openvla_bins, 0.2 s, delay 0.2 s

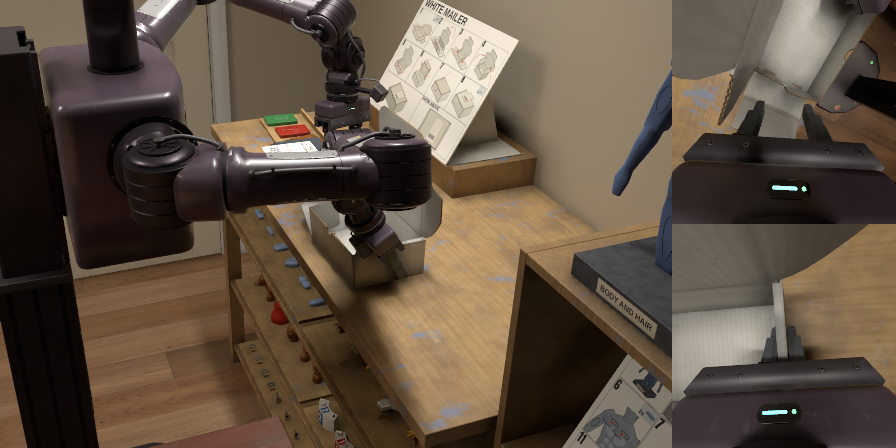R 114 82 1546, 46 67 59, 40 44 -81, 10. L 13 -126 1659, 0 94 35, -69 25 -68, 54. Base. Camera 829, 1 -88 -48

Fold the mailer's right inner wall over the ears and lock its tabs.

130 122 122 128 129 129 19 126 117 142 110 89 111 137 128 128 128
